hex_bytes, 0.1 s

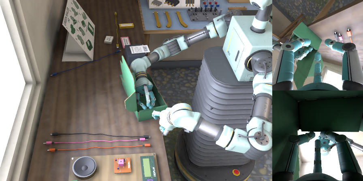R 90 998 942, 19 28 -94, 87 -50 3, 16, tips 0 -16 147, 15 7 146, -14 8 147. L 149 972 823, -20 81 56, -1 57 -82, 44, tips 0 30 146, 26 -15 146, -26 -15 147. Base. Camera 1892, 2 69 72, 100 -3 0

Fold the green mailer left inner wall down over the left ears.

800800800800800800DDA80080080080080080080080080087070487865F7F786EB1E800800800800800800800800800800800800
